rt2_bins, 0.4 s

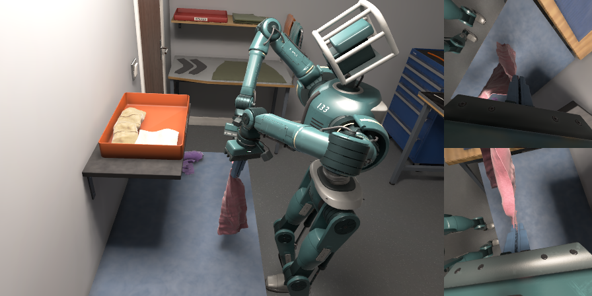R 399 -9 296, 16 46 -87, 99 -8 14, 2. L 409 209 382, 19 -1 -98, 88 45 16, 2. Base. Camera 506 1023 1028, -5 -83 -56, -100 2 6

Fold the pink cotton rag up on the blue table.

0 126 132 146 96 124 126 253 122 144 117 130 123 88 255 128 128 128
